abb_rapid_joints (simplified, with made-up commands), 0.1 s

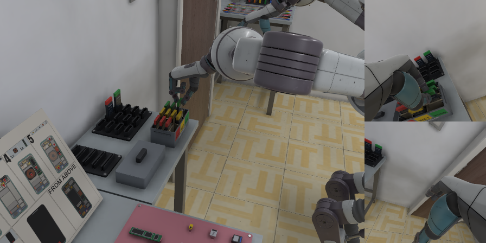R joints 140 36 -81 130 72 -98 91, 601 -5 240, 0 0 -100, 100 0 0, 119, tips 21 -14 152, 30 130 154, 6 130 155. L joints -6 117 35 127 52 -66 95, 703 354 116, 13 4 -99, -91 -39 -14, 0, tips 22 -44 153, 25 -69 155, 9 -56 79. Torso joints 286. Base. Camera 84 1313 738, 45 -72 -53, -83 -55 4
T_ROB_R: MoveAbsJ [139.7,36.2,-81.0,129.5,72.5,-97.9,90.7], v10, fine, tool0;
T_ROB_R: g_MoveTo 119.0;
T_ROB_R: Set_thumb [21.3,-13.5,151.9];
T_ROB_R: Set_index [30.0,129.6,153.6];
T_ROB_R: Set_middle [5.7,130.3,154.5];
T_ROB_L: MoveAbsJ [-5.6,116.9,35.2,127.3,52.3,-65.9,94.6], v10, fine, tool0;
T_ROB_L: g_MoveTo 0.0;
T_ROB_L: Set_thumb [21.6,-44.3,152.7];
T_ROB_L: Set_index [24.5,-69.2,154.6];
T_ROB_L: Set_middle [8.6,-55.6,78.7];
Set_torso [285.6];
Set_base [0.0,0.0,0.0];

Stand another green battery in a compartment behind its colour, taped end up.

T_ROB_L: MoveAbsJ [-6.9,117.0,34.8,127.4,50.4,-65.4,96.0], v100, fine, tool0;
T_ROB_L: Set_thumb [22.5,-50.6,151.0];
T_ROB_L: Set_index [25.4,-62.8,152.6];
T_ROB_L: Set_middle [8.6,-55.6,78.6];
Set_base [-0.1,0.0,0.0];
